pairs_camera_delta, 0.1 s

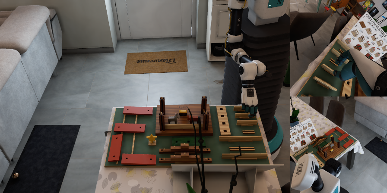R 544 81 1573, 9 75 66, -1 66 -75, 21, tips 15 29 125, 24 64 126, 7 65 126, -10 40 66, -21 39 60. Base. Camera 1254, -9 -75 -66

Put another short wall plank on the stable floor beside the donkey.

position x=+9 y=+20 z=+16 rotation rx=+0.3 ry=+1.6 rz=+1.8 thumb thumb_x=+0 thumb_y=+0 thumb_z=+0 index index_x=+0 index_y=+0 index_z=+0 middle middle_x=+0 middle_y=+0 middle_z=+0 ring ring_x=+0 ring_y=+0 ring_z=+0 little little_x=+1 little_y=+0 little_z=-1 | base forward=+0 left=+0 turn_left=+0.0
